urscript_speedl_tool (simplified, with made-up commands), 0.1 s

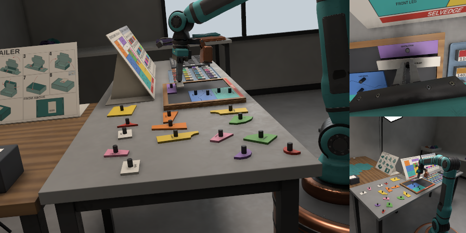R -7 271 1414, -13 99 -2, -17 0 99, 11. Camera 331, -3 30 96, 100 9 0

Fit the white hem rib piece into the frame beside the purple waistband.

speedl(in_tool([-0.007, 0.002, 0.043, 0.00, 0.00, 0.00]), a=5)
rq_move(237)
